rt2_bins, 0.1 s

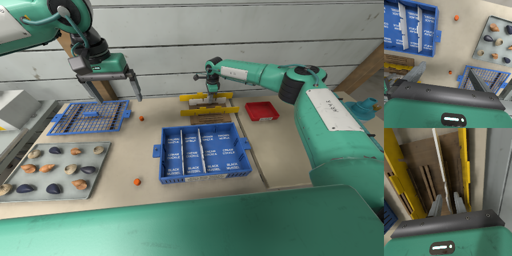R 748 -174 49, -1 0 -100, 100 0 -1, 31. L 465 189 315, 0 0 -100, 0 100 0, 110. Base. Camera 128 -7 571, 61 -6 -79, -9 -100 0

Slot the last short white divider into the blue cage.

0 128 128 128 128 128 128 184 128 128 128 128 128 128 0 128 128 128
